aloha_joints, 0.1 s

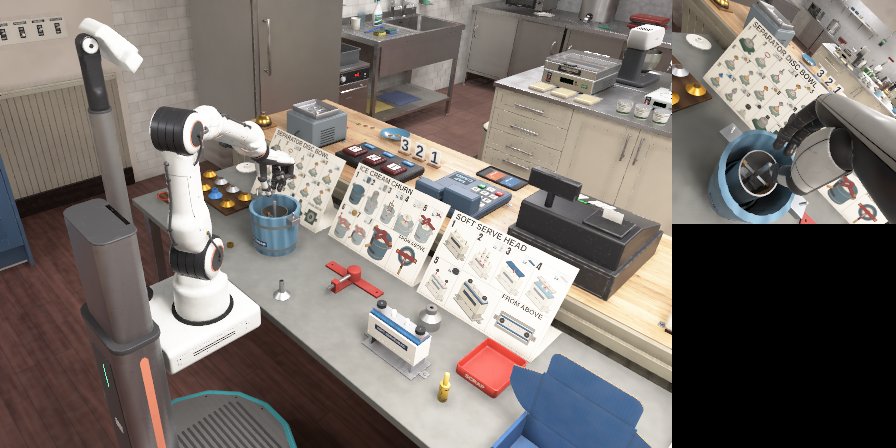R joints -31 -10 129 -32 26 29, 505 251 238, 7 3 -100, 96 28 8, 22, tips 21 45 177, 34 89 178, 9 88 178, -14 57 94, -30 55 85. Torso joints 510. Base. Camera -501 -1081 1133, 60 60 -53, 73 -69 4
[-0.545, -0.168, 2.252, -0.564, 0.445, 0.506, 0.16, 0.021, 0.045, 0.177, 0.034, 0.089, 0.178, 0.009, 0.088, 0.178, -0.014, 0.057, 0.094, -0.030, 0.055, 0.085, 0.510, 0.000, 0.000, 0.000]

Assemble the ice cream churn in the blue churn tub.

[-0.543, -0.177, 2.234, -0.536, 0.477, 0.458, 0.16, 0.021, 0.045, 0.177, 0.034, 0.089, 0.178, 0.009, 0.088, 0.178, -0.014, 0.057, 0.094, -0.030, 0.055, 0.085, 0.510, 0.000, 0.000, 0.001]
